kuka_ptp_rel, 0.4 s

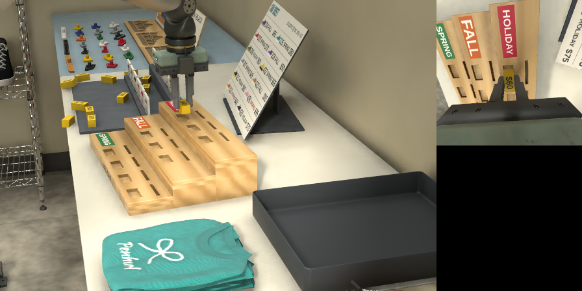R joints 6 52 33 69 -27 67 -68, 672 133 122, 0 0 -100, 99 10 0, 19. Torso joints 496. Base. Camera 394 -1431 612, 21 91 -35, 97 -23 -2

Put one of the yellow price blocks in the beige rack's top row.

PTP_REL {A1 -0.42, A2 0.42, A3 -0.43, A4 0.86, A5 -0.66, A6 -1.29, A7 0.22}
GRIP(12.6)
